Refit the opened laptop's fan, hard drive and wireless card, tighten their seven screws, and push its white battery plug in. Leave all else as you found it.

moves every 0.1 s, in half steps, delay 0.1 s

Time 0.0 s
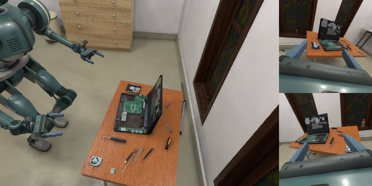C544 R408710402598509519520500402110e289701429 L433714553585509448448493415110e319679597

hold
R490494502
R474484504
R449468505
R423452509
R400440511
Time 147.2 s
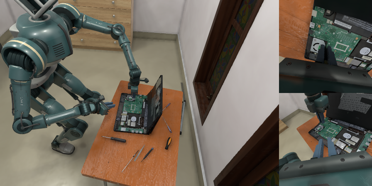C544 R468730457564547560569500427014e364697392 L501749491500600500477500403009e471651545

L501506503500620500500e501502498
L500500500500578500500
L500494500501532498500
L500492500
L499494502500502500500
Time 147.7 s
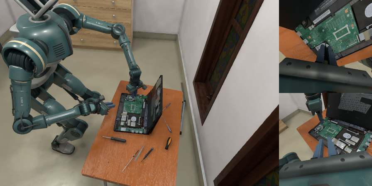C544 R468730457564547560568500427014e364697392 L501748491500600500422500438009e471650545

hold
L502500501
hold
hold
L498500499500450500500
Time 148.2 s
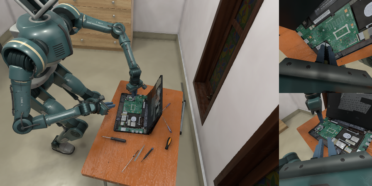C544 R468730457564547560569500427014e364697392 L501748491500600500421500438009e471650546

L497502497500400500500
L499502497500378500500e500500496
L499500497500378500500
L501498498498376499500
L501500498498376499500e501498498
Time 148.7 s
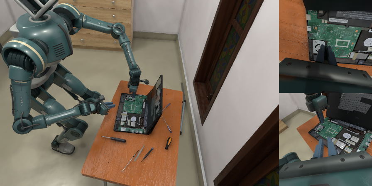C544 R468730457564547560569500427014e364697392 L501748490500600500499500400009e471651546

L501502498500378500500
L501500498500378500500
L500500500500376500500e501500498
L501500498500376500500
L501500498500376500500
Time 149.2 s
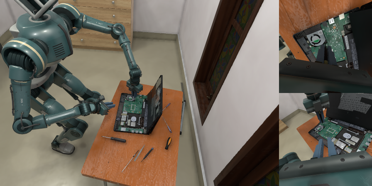C544 R468730457564547560569500427014e364697392 L501748490500600500589500454009e471651545

L502500501500376500500e501500498
L502500501500376500500
L503500499499374497500
L502500501499376497500e500498500
L501500503498378499500
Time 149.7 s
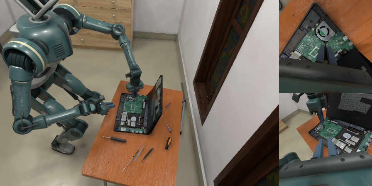C544 R468730457564547560568500427014e364698392 L501748490500600500580500560009e471651545

L502500501499376502500e499498497
L501500503500374500500
L499500502500378500500
L499500502498378499500e501498503
L499500502498376499500
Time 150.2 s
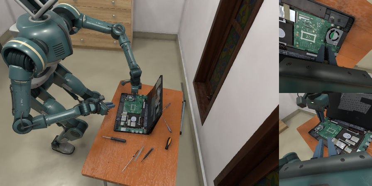C544 R468730457564547560569500427014e364697392 L501748490499600500482500598009e471651545

L499498502500376500500
L497502501500378500500e500500500
L499504502501376498500
L497504501499376497500e503498499
L497504501498392499500
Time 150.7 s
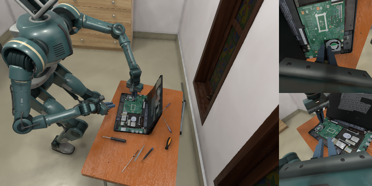C544 R468730457564547560568500427014e364697392 L501748491500600500404500527009e471651545

L500506500500474500500
L502508501502564501500
L502508501500614500500e500502496
L503508499500624500500e500500496
L503508499500626500500e498502495
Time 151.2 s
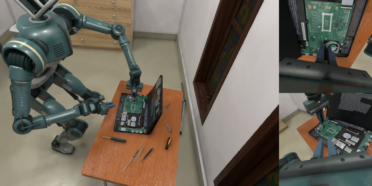C544 R468730457564547560568500427014e364698392 L501749491500600500412500547009e471651545

L501508498502626501500e498506495
L501508498500624500500e499504497
L499508497500626500500e499504497
L499508497500626500500e499504497
L499508497500626500500e499506497
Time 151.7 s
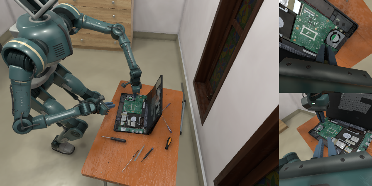C544 R468730457564547560568500427014e364697392 L502749490500600500503500600009e471651544

L497508497502626501500e499504497
L496508498502626501500e499504497
L496506498501626503500e498504499
L496506500499626502500
L496506500499626502500e500502500
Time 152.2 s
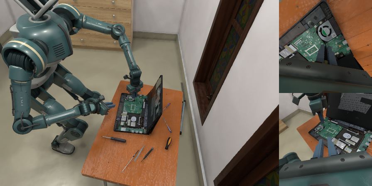C544 R468730457564547560568500427014e364698392 L502749490500600500591500541009e471651544

L496506500502626501500
L496506500502628501500
L495506502502626501500e498502499
L497506503502626501500
L497506503502626501500
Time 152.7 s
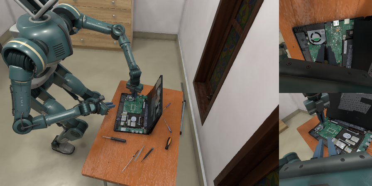C544 R468730457564547560569500427014e364697392 L501749490500600500577500436009e471651544

L498506504502626501500e500502500
L498506504502626501500
L498506504502626501500
L498506504502626501500e500500500
L501506503500626500500
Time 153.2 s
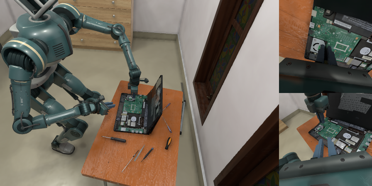C544 R468730457564547560569500427014e364697392 L501749490500600500477500403009e471651545

L501506503502618501500
L501500503500576500500
L499494502500530500500e504490502
L500492500
hold
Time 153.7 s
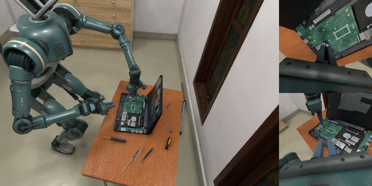C544 R468730457564547560568500427014e364698392 L501748491500600500422500438009e471650546

hold
hold
L500502500500452500500
L500502500500402500500
L500500500500380500500e499498497
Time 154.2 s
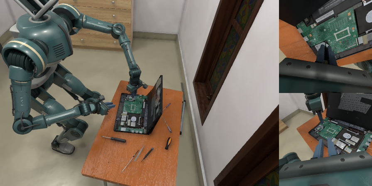C544 R468730457564547560568500427014e364698392 L501748491500600500446500416009e471651546

L499500497498376499500
L499500497498376499500
L498502499500376500500e501500498
L501500498500376500500
L502498496500376500500
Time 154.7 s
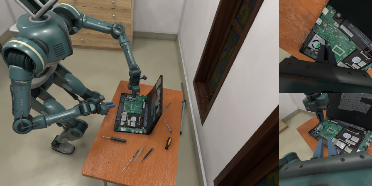C544 R468730457564547560568500427014e364698392 L501748490500600500552500414009e471651545

L503500499500376500500e500498496
L501500498500376500500
L501500498499376497500
L503500499498378499500e500500500
L503500499498376499500
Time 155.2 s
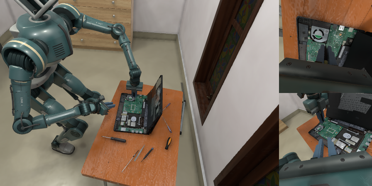C544 R468730457564547560569500427014e364697392 L501748490500600500600500508009e471651545

L503500499500376500500
L501500503500376500500e501500498
L503500503500376500500
L501500503498376499500e502496501
L499500502498378499500
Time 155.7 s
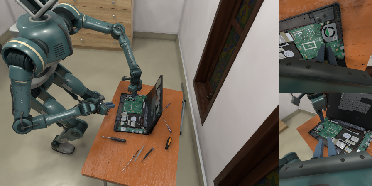C544 R468730457564547560569500427014e364697392 L502748490500600500536500593009e471651545

L501500503498378499500
L501500503500376500500e500500500
L499500502500376500500
L499500502500376500500e500496500
L497502501498378499500
